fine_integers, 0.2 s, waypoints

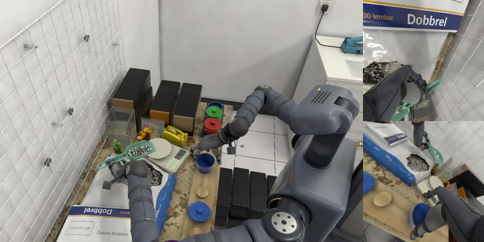R 418 -72 94, 0 1 -100, 94 34 0, 96, tips 15 -10 124, 23 99 126, 6 104 126, -10 40 66, -22 39 60. L 713 177 143, 92 -37 -10, 8 -6 99, 0, tips 16 -38 124, 21 -53 125, 4 -51 126, -12 -48 120, -28 -47 109. Base. Camera 125 691 1044, 36 -65 -67, -86 -50 3
41792,-7214,9430,-18072,-25687,-99,9600,1482,-953,12384,2310,9935,12627,644,10364,12552,-980,4001,6599,-2162,3931,5984,71292,17745,14271,14624,9656,9041,0,1558,-3828,12415,2095,-5287,12530,409,-5078,12551,-1155,-4810,12023,-2761,-4707,10852,0,0,0

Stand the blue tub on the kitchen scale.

42569,-8976,8516,-18071,-25677,-89,9600,1485,-909,12460,2337,10364,12464,639,10382,12550,-991,4068,6535,-2144,3941,5986,71271,17741,14305,14609,9676,9020,0,1956,-6629,11115,1960,-3694,11821,466,-4342,12149,-1058,-4312,11723,-2729,-4576,10766,0,0,4
